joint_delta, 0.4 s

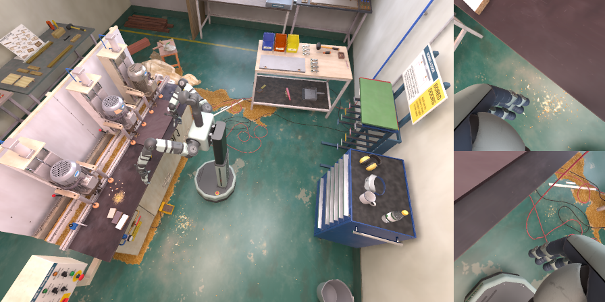R joints 123 33 40 122 56 -8 85, 403 -193 133, 5 53 -85, -7 -84 -53, 81, tips 13 -11 103, 18 88 105, 3 90 105, -11 90 102. L joints 130 16 -25 101 -5 -25 60, 447 399 130, -5 -52 -85, -7 -85 52, 81, tips 13 11 103, 18 -90 104, 3 -90 105, -11 -90 102. Torso joints 823. Base. Camera -412 922 1803, 13 -48 -87, -97 -23 -2

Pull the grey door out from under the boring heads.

R500501500500500500499500t500500500i500501500m500499500r500500500 L500499500501500500500500t500499501i500500500m500500499r500500500 B521382502
